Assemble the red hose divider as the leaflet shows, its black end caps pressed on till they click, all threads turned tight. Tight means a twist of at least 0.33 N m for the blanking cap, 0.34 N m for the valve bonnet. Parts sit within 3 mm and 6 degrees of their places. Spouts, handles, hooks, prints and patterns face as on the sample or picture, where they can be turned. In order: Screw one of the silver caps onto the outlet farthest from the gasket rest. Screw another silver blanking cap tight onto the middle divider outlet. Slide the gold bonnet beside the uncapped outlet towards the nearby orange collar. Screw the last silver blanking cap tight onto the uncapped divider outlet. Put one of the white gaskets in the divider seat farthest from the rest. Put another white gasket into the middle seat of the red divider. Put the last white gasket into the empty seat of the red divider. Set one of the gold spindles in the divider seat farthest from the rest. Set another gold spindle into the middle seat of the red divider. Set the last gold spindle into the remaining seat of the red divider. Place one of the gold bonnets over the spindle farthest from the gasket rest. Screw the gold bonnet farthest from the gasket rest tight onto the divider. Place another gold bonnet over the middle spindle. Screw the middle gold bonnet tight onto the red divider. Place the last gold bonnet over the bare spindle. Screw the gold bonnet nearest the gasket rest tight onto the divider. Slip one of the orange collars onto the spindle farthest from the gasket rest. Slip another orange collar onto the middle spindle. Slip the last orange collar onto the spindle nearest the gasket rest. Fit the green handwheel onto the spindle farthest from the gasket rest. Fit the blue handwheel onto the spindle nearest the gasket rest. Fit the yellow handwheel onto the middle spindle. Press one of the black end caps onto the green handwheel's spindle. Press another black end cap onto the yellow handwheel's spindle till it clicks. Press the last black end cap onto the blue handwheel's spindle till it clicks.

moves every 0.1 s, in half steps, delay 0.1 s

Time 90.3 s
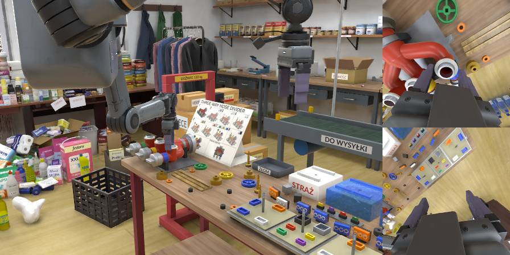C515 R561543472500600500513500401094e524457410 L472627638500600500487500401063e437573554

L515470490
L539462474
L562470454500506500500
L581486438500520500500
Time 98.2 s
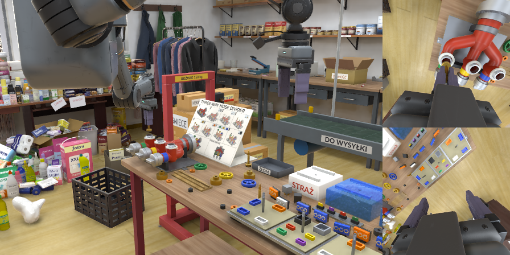C515 R561543472500600500513500401094e524457410 L444609678500600500567500426010e435557589

L500518500502500499500
L500528500
L500534500
L501532502
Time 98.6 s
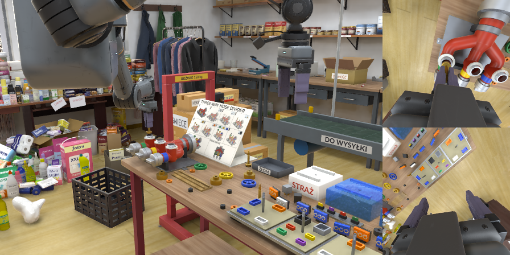C515 R561543472500600500513500401094e524457410 L444613678501600501567500426010e436557588

L500528500
L500522500
L500516500
L500508500
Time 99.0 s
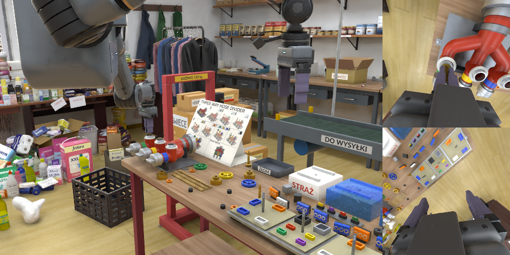C515 R561543472500600500513500401094e524457410 L444620678501600501567500426010e437557588

hold
hold
L500500500500500500511
hold
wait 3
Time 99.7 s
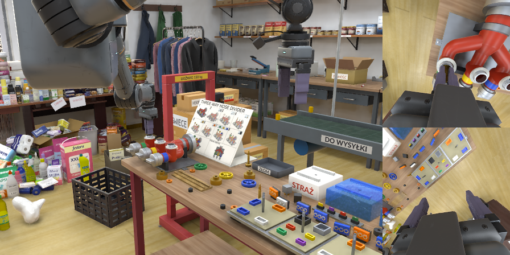C515 R561543472500600500513500401094e524457410 L444621678501600501567500426010e437557588

hold
L500494500
L500482500
L504462498
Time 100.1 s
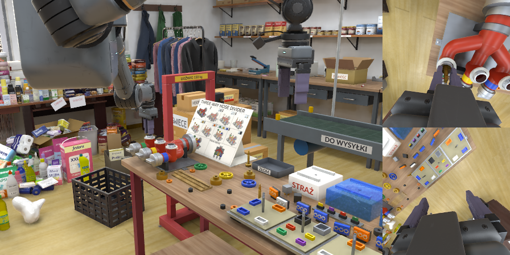C515 R561543472500600500513500401094e524457410 L444620678501600501567500426021e437557588

L507438492
L523432473499502498500
L549446445497508499500
L568472422494518496500
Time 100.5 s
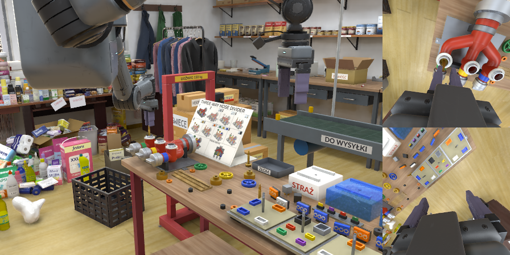C515 R561543472500600500513500401094e524457410 L446608676501600501567500425021e436559586

L577498411490532494500e513530449
L561510430491530495500e515522457
L528508466496514497500e514512475
L505502493499504498500e514504488
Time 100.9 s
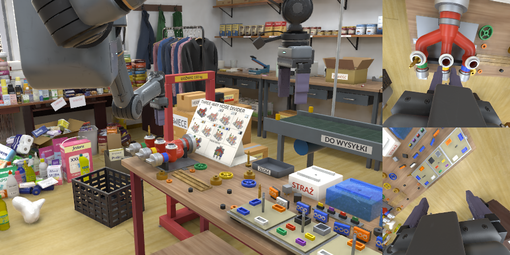C515 R561543472500600500513500401094e524457410 L461605659504600496551495414021e438566575

Le517500494
hold
Le517500498
L500500500
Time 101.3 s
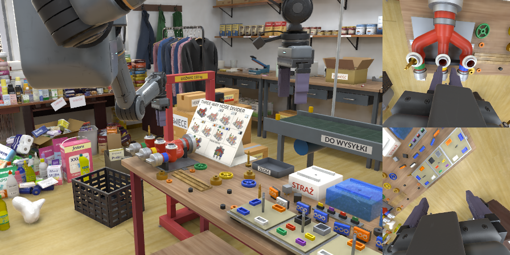C515 R561543472500600500513500401094e524457410 L461606658504600495550494413021e441566573

Le519496502
L507502492497504499508
L539508456496520495500
L568514422492536493500
